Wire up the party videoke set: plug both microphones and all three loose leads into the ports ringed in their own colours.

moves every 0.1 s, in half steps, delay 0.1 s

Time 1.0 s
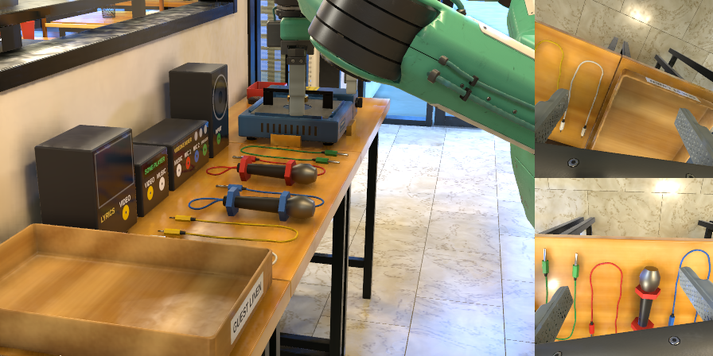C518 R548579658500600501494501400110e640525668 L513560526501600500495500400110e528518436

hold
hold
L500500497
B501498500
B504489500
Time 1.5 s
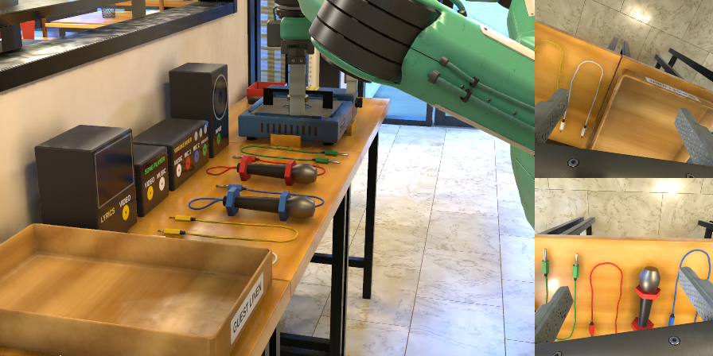C518 R548579658501600501494501400110e640525668 L513560526501600500495500400110e528519436

B509477500
B515464500
B520454500
B522446501
B524442501
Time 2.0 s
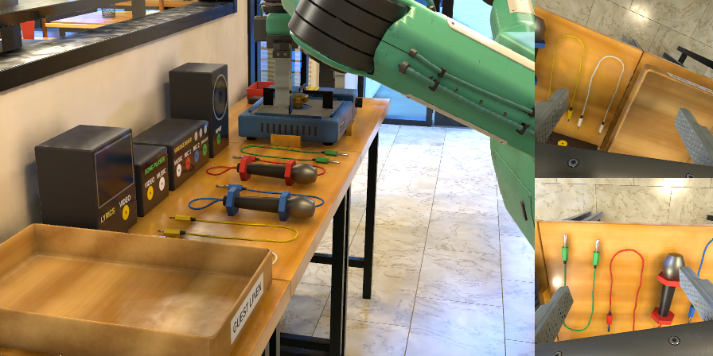C518 R542579675501600501494501400110e635525683 L507560543501600500495500400110e523519451

R504496499 B524441501
B523444500
B521449500
B518458500
B513468500
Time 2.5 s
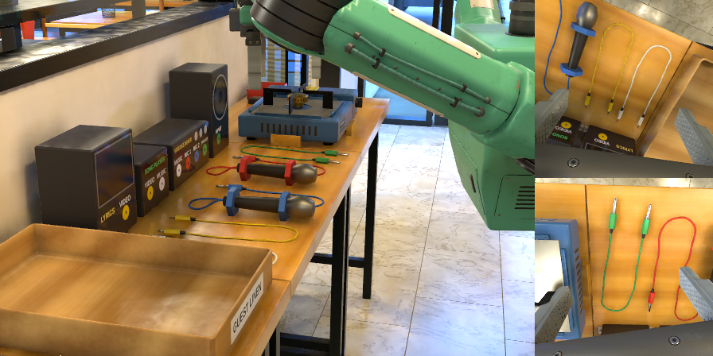C518 R531579705501600500494500400110e624525713 L497560573501600499495499400110e513519481

B508480500
hold
hold
hold
hold
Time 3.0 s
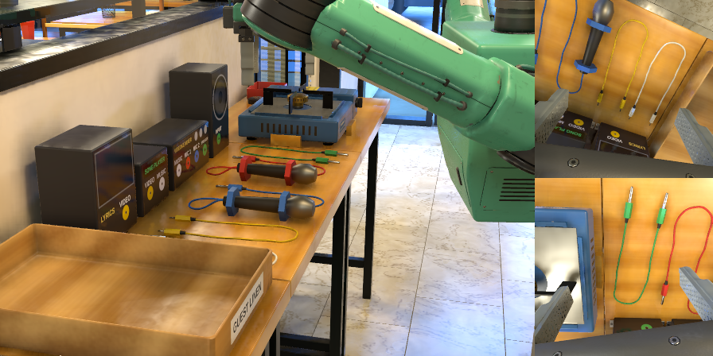C518 R529578711500600501494501400110e621525722 L495560580501600500495500400110e510519490

hold
hold
hold
hold
R492508493501502504460
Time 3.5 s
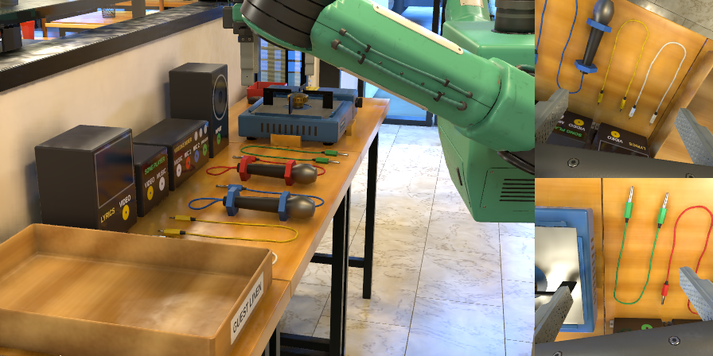C518 R529579712501600501494501400110e621525722 L495560580501600499495499400110e510519490

R477524487500504510460
R457546478501508517460
R442562469501512524460
R431572465502514529460
R427574463504514530478
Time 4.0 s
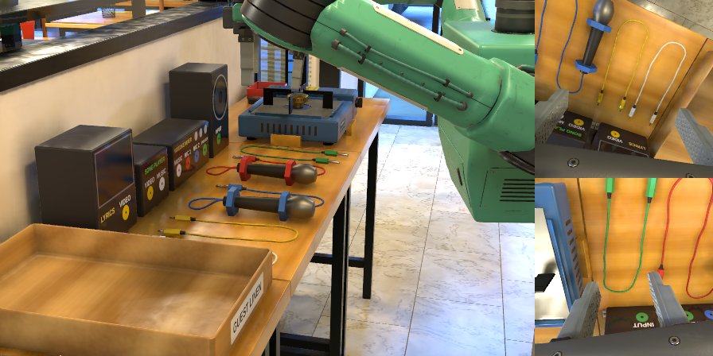C518 R519590707487599502488500401040e618530725 L495560580501600499495500400110e510519490

R427574463505514529500
R431574465505514529500e454570519
R441564470506514526500e453538509
R447554475506512523500e452486497
R451550477505510522500e440448486
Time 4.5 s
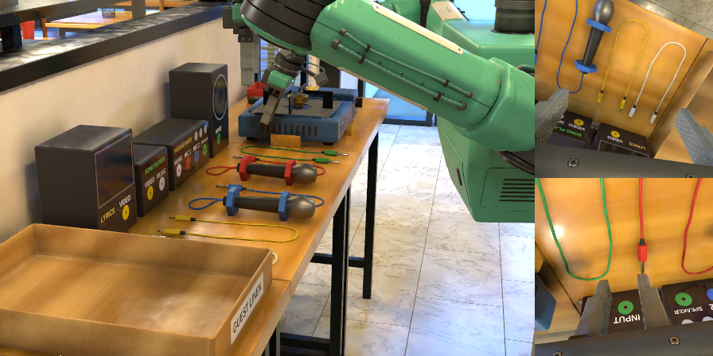C518 R501609699464593510475500403028e606544729 L495560580501600499495499400110e510519490

R456558476505508519500
R463566479505506516500
R476560486503504510500
R492538493e476518501
R500514497500500503500e497520505
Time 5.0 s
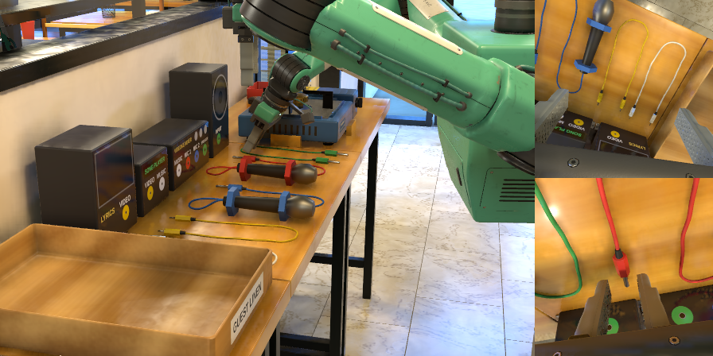C518 R491625694453587515470500405028e591537727 L495560580501600499495499400110e510519490

Re500508503
hold
R502498499
hold
hold
hold
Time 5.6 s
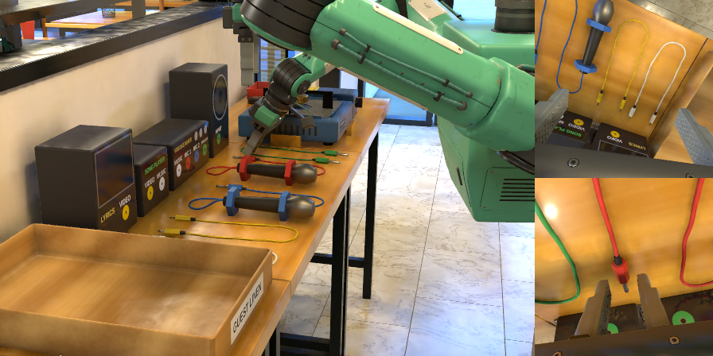C518 R491626694453587515470500405028e591540728 L495560580501600499495500400110e510519490

R504494499
hold
hold
hold
R503506498
R503514498
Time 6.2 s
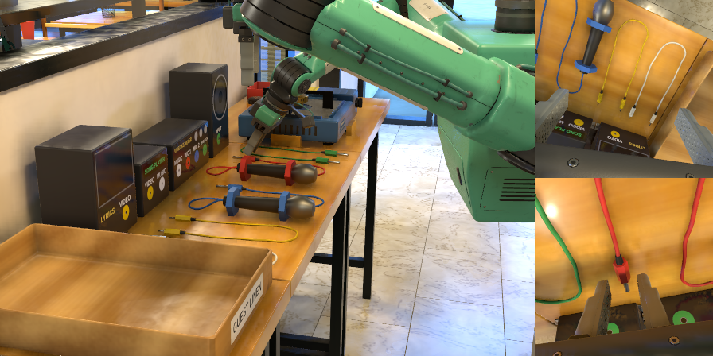C518 R491626694453587515470500405028e591540728 L495560580501600499495500400110e510518490

R503518498
R503516498500502500500
R503510498
R502504499
hold
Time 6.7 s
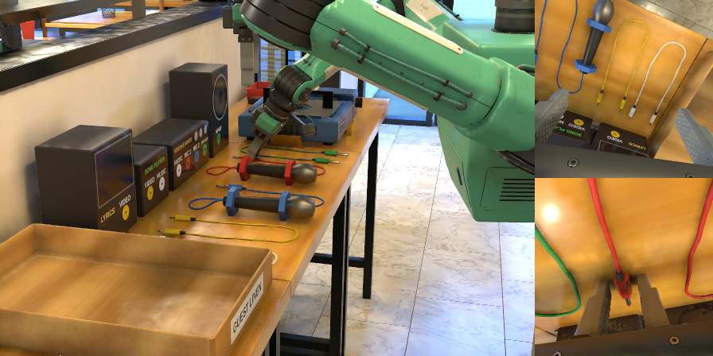C518 R491630694453587515469500405028e589541727 L495560580501600499495500400110e510518490

R502498499501500502472
hold
hold
hold
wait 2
R502486499
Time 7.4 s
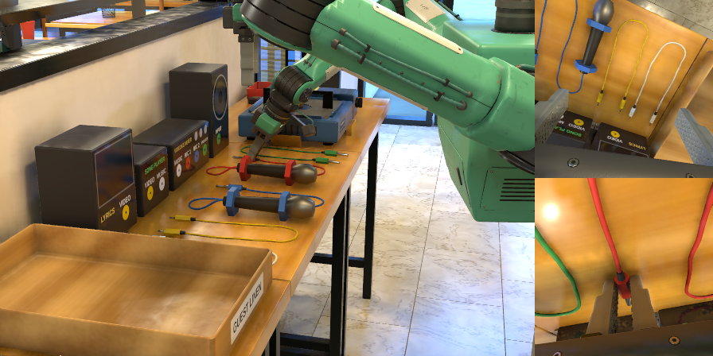C518 R491630694452586516469500405014e589541727 L495560580501600499495500400110e510519490

R502472499
R503450495
R507434492
R508420488
R509414485
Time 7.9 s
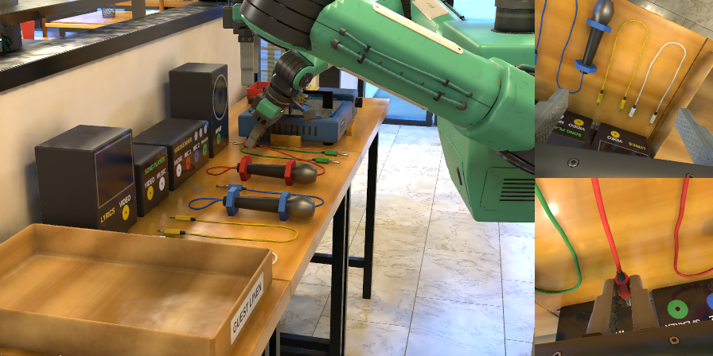C518 R492619693452586516469500405014e593540728 L495560580501600500495500400110e510518490

R512412483
R512410483500498500500
R512406480
R514404476
R512402467
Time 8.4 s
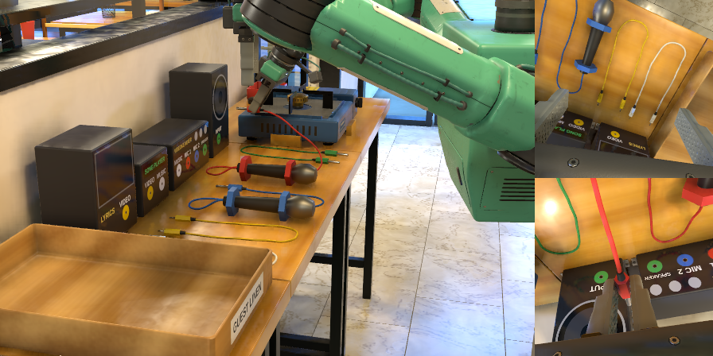C518 R495596689452586515470500405014e600536727 L495560580501600499495499400110e510519490

R508404455500498500500
R500414436
R492432419500498500500
R481466405500496500500
R474502400
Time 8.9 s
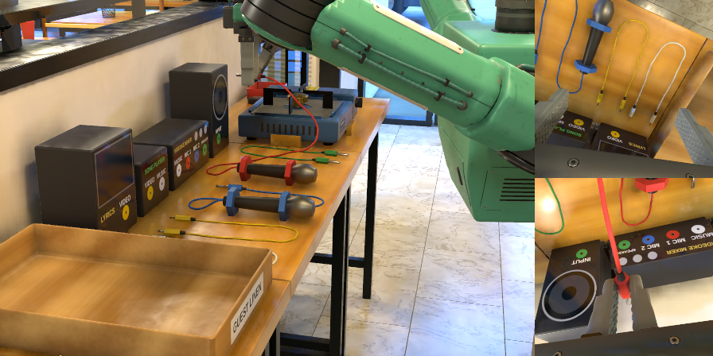C518 R495575673452586515471501404014e597517720 L495560580501600499495499400110e510519490

R469542412498496501500
R468572431498496501500
R468590454
R471596470
R474598483500498500500
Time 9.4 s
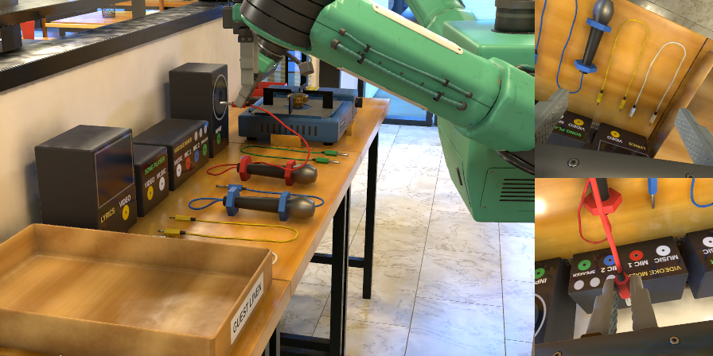C518 R486591655452587514473501404014e576504707 L495560580501600499495499400110e510518490

R476598489
R475596491
R475590494
R472578497
R470562498
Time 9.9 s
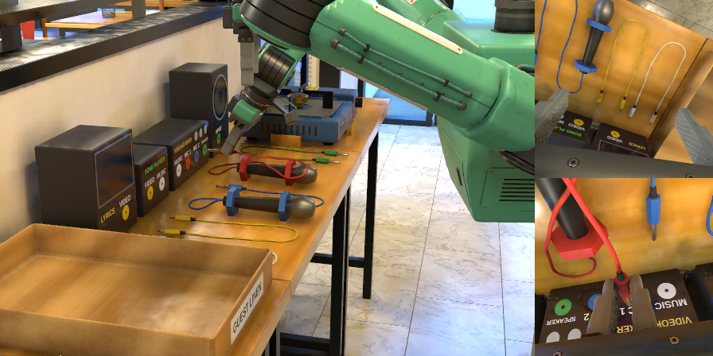C518 R479616652452587513474500403014e556512702 L495560580501600499495499400110e510518490

R474536500
R481514502
R491500502
hold
hold
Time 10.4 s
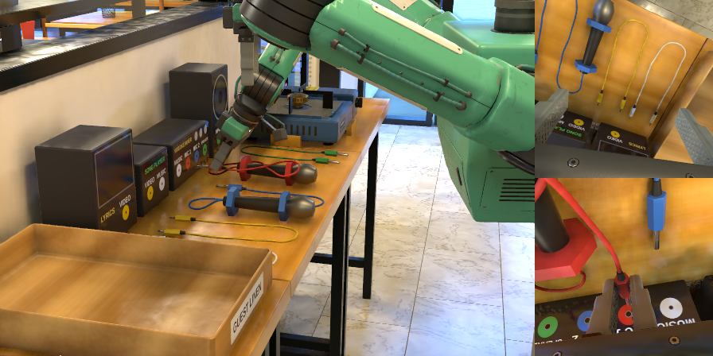C518 R473623652452587513474500403014e548517699 L495560580501600499495500400110e510518490

R502498499
R500498500
R494494505500498500500
R487490510
R485492510
R485496507
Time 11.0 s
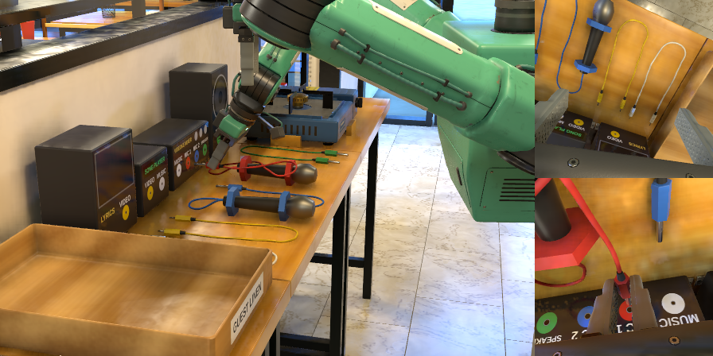C518 R471622654452587513475500403014e549517700 L495560580501600499495500400110e510518490

R488498502
R491496502
R493496501
R493498501
R494498499
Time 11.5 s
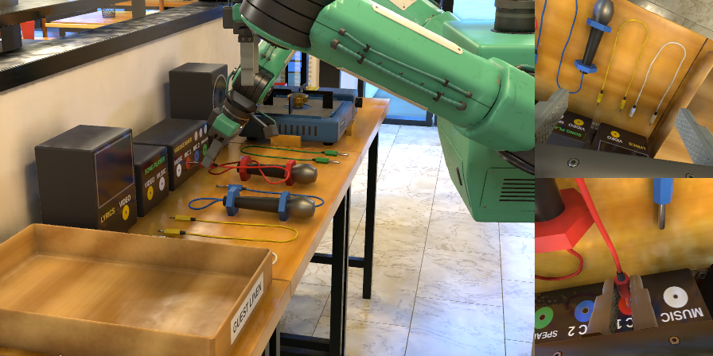C518 R468622655452587513475500403014e548517699 L495560580501600499495500400110e510518490

R496498501
hold
R500498500
hold
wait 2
R488498502e492510499
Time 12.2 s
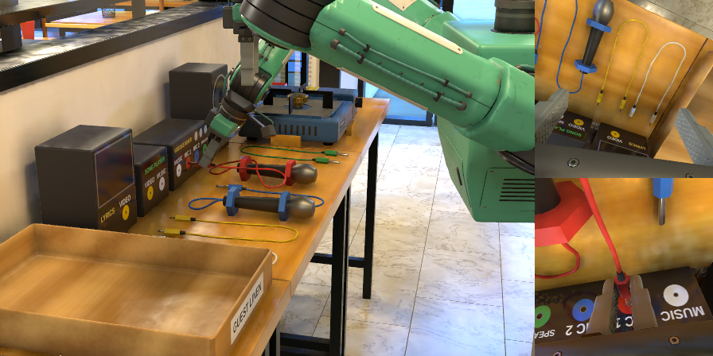C518 R467622655452587512475500403014e547517699 L495560580501600500495500400110e510518490

R477498506e491522505
R472498507e491526507
R472498507e489524506
R473498508e487516500
R473498508
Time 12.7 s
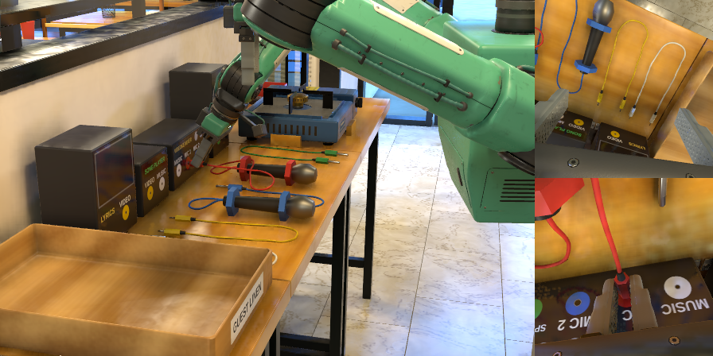C518 R462622656452587512475500403014e546521700 L495560580500600500495500400110e510519490

R481498505
R482498506
hold
hold
R496498501
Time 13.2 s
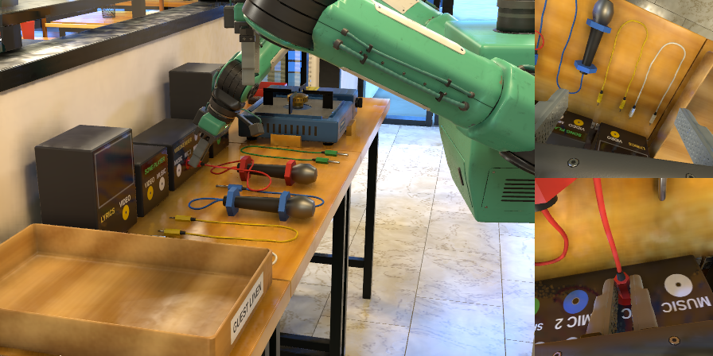C518 R461622657454588512475500403014e545522700 L495560580500600500495500400110e510519490

R507498499
R509498498
hold
hold
hold
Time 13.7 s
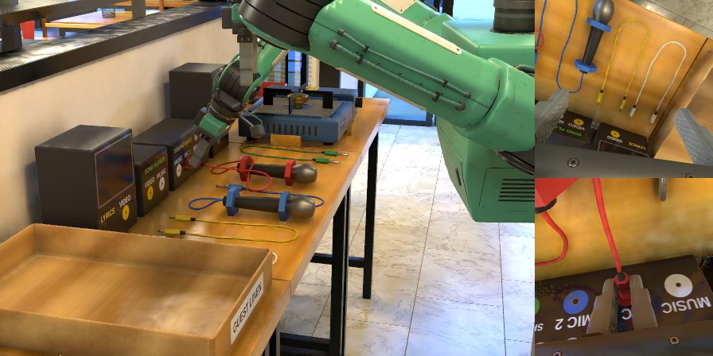C518 R461622657452587512475500403014e546522701 L494560580501600499495500400110e509518490

R506496498500500500512
R504496499
hold
hold
hold
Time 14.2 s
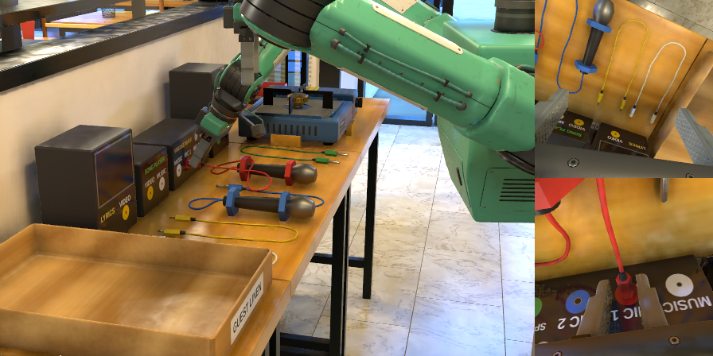C518 R462622657452587512475500403026e546522701 L495560580501600499495500400110e510518490

hold
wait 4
R502498496
hold
hold
hold
